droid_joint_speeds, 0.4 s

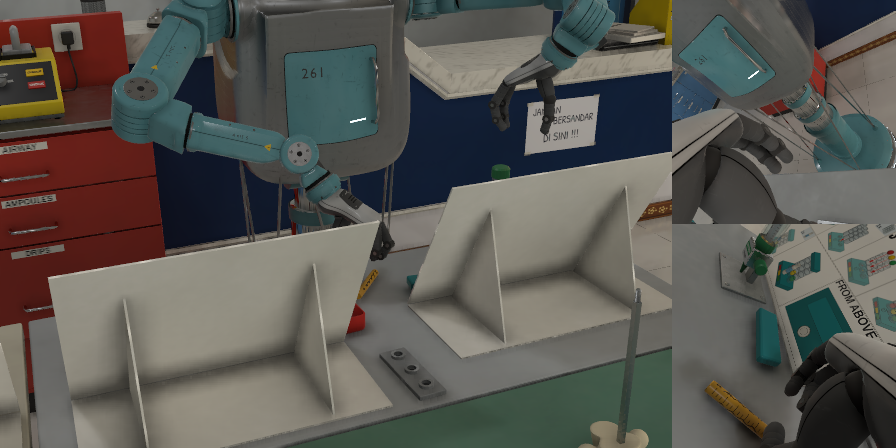R joints 69 39 -95 105 43 -42 33, 453 -79 56, 0 0 -100, 67 75 0, 18, tips 17 23 107, 17 70 108, 6 44 75. L joints 106 45 -105 81 133 -96 -110, 442 253 261, 1 0 -100, 81 59 1, 60, tips 16 -9 124, 23 -85 126, 6 -84 125. Torso joints 333. Base. Camera 1703 -603 684, -86 33 -38, 37 93 -3

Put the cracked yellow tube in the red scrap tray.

[0.00, 0.00, 0.00, 0.00, 0.00, 0.00, 0.00, 0.82, -0.001, 0.003, 0.000, 0.001, 0.000, -0.001, 0.001, 0.000, 0.000, 0.07, 0.50, 0.03, 0.33, -0.01, 0.23, 0.49, 0.37, 0.000, 0.000, 0.000, 0.000, 0.000, 0.000, 0.000, 0.000, 0.000, 0.000, 0.000, 0.000, 0.000]
